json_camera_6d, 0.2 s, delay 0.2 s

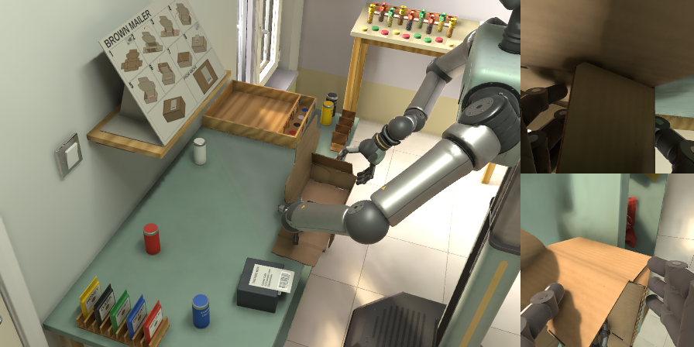R 306 -16 1817, -59 54 60, 78 58 23, 89, tips 0 -56 144, 23 50 147, 0 51 146, -23 50 147. L 131 117 1749, 15 -6 99, -98 -13 14, 48, tips 0 40 144, 23 -49 145, 0 -26 146, -23 -26 146. Base. Camera 2023, 4 -77 -63
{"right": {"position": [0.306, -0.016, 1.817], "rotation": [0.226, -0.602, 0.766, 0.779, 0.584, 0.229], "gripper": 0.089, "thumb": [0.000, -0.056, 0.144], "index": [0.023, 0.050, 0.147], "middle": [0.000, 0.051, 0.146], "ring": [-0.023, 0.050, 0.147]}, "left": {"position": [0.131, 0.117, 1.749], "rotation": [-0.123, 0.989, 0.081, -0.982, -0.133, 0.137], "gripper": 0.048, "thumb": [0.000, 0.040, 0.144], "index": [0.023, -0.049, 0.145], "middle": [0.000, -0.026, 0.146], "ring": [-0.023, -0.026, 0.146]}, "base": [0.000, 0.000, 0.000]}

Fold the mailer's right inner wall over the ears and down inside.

{"right": {"position": [0.281, 0.010, 1.817], "rotation": [0.225, -0.605, 0.764, 0.845, 0.512, 0.156], "gripper": 0.089, "thumb": [0.000, -0.056, 0.144], "index": [0.023, 0.050, 0.147], "middle": [0.000, 0.050, 0.147], "ring": [-0.023, 0.050, 0.147]}, "left": {"position": [0.133, 0.133, 1.754], "rotation": [-0.156, 0.985, 0.070, -0.980, -0.163, 0.111], "gripper": 0.033, "thumb": [0.000, 0.033, 0.144], "index": [0.023, -0.036, 0.146], "middle": [0.000, -0.026, 0.146], "ring": [-0.023, -0.026, 0.146]}, "base": [0.000, 0.000, 0.000]}
